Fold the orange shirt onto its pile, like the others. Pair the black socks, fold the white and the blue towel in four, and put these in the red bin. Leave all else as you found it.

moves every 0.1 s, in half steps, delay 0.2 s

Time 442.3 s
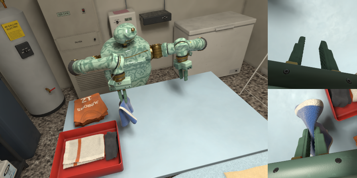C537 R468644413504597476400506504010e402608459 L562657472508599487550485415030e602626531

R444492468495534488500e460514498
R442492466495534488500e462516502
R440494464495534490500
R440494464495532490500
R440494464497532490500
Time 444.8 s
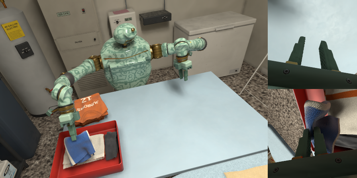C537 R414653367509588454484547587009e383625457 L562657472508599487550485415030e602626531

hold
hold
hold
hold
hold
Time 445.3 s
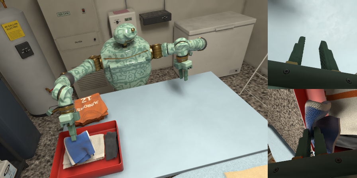C537 R414653367508588454484547587009e383625457 L562657472507599487550485415030e602626531

hold
hold
hold
hold
hold
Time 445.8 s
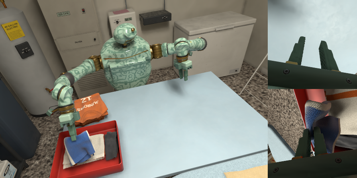C537 R414653367508588454484547587009e383625457 L562657472507599487550485415030e602626531

hold
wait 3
R500510500498500498500
R498524498
R498538496498502498500
R500540496496502498500
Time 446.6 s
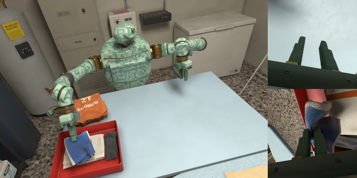C537 R414656367509588453484548586009e382627457 L562657472507599487550485415030e602626531

R500538498496500498500
R498530500
R497522508
R498516518502500500500
R495510531504500500500
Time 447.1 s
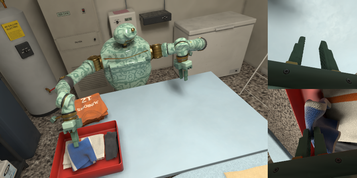C537 R414665367509587451485549586009e378633458 L562657472507599487550485415030e602626531

R492508539504500500500
R492510541504500500500
R492512539506500501500
R494514535508500501500
R495518529510500501500
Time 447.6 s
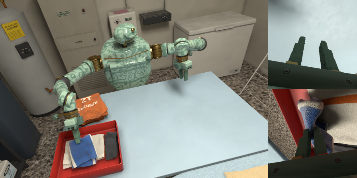C537 R412668376509589455484546587009e370635462 L562657472507599487550485415030e602626531

R495524527510500501500
R497526524510502501500
R496526523510500501500
R496526523510500503500
R496528523510500503500
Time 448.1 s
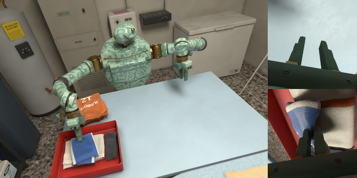C537 R411674383508592462484539591009e367636463 L562657472507599487550485415030e602626531

R496530523512500503500
R496530521512500501500
R496530519512500501500
R498526516512500503500
R499520512510500503500
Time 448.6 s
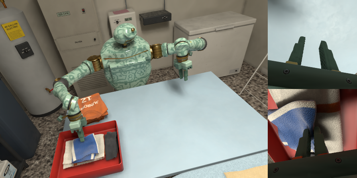C537 R410682388506596471483529594009e367638464 L562657472507599487550485415030e602626531

R499510508506500501500
hold
hold
hold
R500500504502500500500
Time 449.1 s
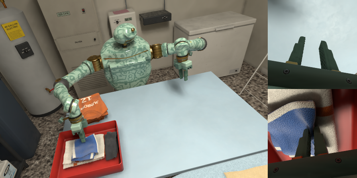C537 R410685390505597476483524595009e367639463 L562657472507599487550485415030e602626531

R501502508502500502500
R499504510502500502500
R499504508502498502504
R499502506
R500498504502500500511
hold
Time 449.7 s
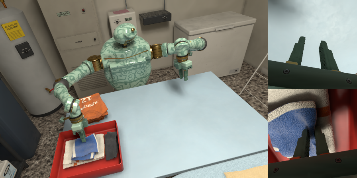C537 R409686391504597478482523596013e367639464 L562657472507599487550485415030e602626531

R500498502500500500512
R498498502
R498494504
R498488504
R499482506
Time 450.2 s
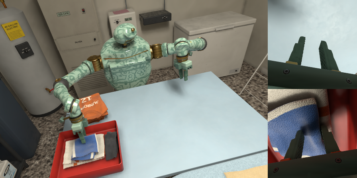C537 R409686392504597478482522596036e367639464 L562657472507599487550485415030e602626531

R499474508
R499464510500500500503
R499458510
R499458510
R497456512498500500500
